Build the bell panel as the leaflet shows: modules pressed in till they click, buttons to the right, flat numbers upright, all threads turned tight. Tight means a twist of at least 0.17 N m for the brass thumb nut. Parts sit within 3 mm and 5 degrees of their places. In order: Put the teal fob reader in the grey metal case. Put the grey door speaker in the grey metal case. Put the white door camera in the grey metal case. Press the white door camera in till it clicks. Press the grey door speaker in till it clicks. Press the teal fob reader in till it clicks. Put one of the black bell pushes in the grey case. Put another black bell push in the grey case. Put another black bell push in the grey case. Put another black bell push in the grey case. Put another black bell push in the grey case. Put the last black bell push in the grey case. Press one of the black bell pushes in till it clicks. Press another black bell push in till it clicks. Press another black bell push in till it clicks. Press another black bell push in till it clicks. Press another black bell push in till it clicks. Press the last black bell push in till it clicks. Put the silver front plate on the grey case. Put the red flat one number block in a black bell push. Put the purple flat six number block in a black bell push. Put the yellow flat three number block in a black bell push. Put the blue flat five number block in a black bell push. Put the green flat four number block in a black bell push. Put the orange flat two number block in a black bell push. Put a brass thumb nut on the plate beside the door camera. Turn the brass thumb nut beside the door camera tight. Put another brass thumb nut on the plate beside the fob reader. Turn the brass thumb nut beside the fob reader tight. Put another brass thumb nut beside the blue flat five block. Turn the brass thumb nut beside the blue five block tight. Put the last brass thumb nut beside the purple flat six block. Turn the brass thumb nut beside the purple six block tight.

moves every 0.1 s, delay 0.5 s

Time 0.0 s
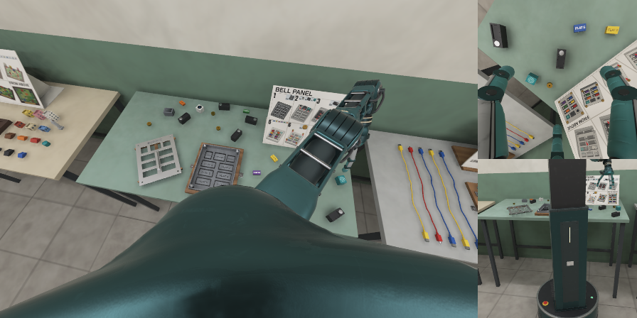C562 R599653340500600500488500599148t500416653i573542653m427542653e554582309 E493562

hold
R503505498500495500500t500506500i495497500m505497500e498515495
R509513494501487499500t500512500i490494500m510494500e496534492
R515522489501475499500t500511500i490494500m510494500
R519528486501464499500t500509500i491495500m509495500
R521532485500457500500t500506500i491495500m509495500
R521531485499453500500t500505500i491495500m509495500
R521529487499451499500t500505500i491495500m509495500
R521530487500451499500t500507500i491495500m509495500
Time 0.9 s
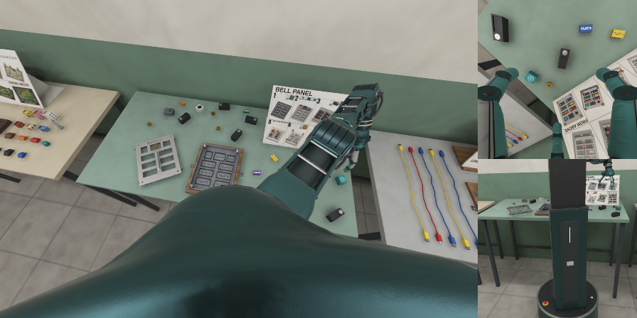C562 R602656338501600501476499597133t500425653i565538653m435538653e553589307 E493562

R520530488500454499500t500508500i490494500m510494500
R519531488501457499500t500508500i490494500m510494500
R516528491501465499500t500508500i490494500m510494500
R510523494501476499500t500508500i490494500m510494500
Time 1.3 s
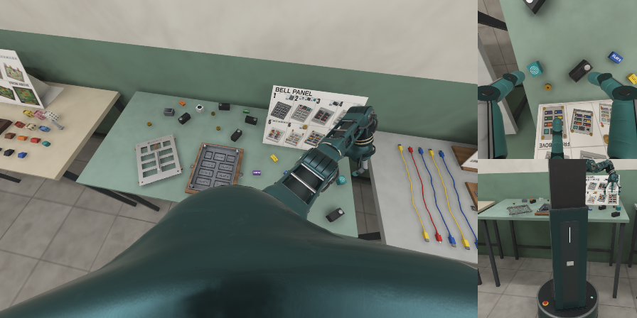C562 R610669332499600500424499565111t500433653i554531653m446531653e550607299 E493562

R505515498501486499500t500508500i489494500m511494500
Rt500510500i491495500m509495500
R500501500501499500500t500512500
Rt500512500
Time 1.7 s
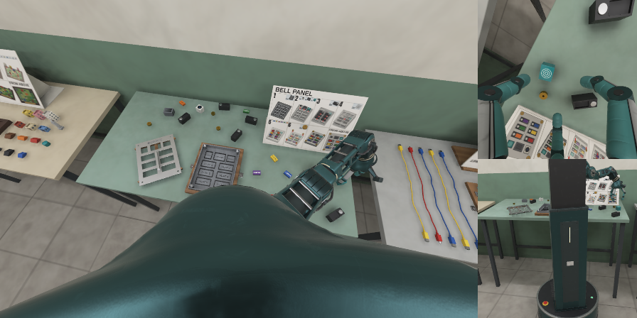C562 R618681327500600499400500506087t500443653i543525653m457525653e549618289 E493562

R500500500t500504499i494496498m506496498
Rt500514495i481489492m519489492
Rt500502500i499499500m501499500
Rt500511498i492495497m508495497
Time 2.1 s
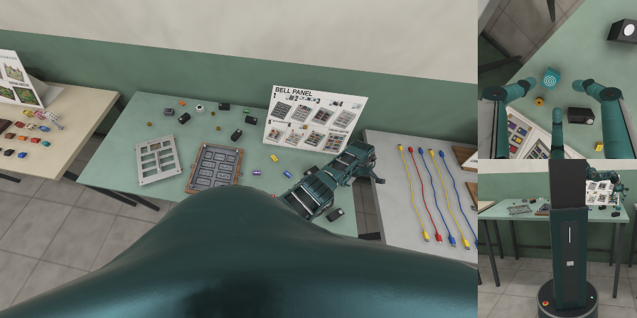C562 R620686326500600500401500488062t500454653i531518653m469518653e550619285 E493562

Rt500494502i507504503m493504503
Rt500483501i491495501m509495501
Ri491495501m509495501
Ri492495501m508495501
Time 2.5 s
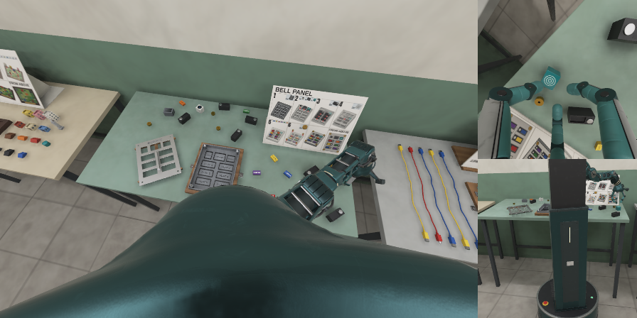C562 R620686326500600500401500489034t500468650i519511649m481511649e550620285 E493562

hold
hold
hold
hold
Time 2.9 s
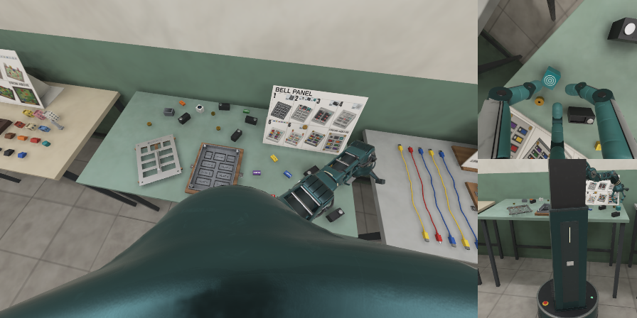C562 R620686326500600500401500489039t500458652i518511652m482511652e550620285 E493562

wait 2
R499508500500499500500
R499517499
R499522499
R500521499
R501517500
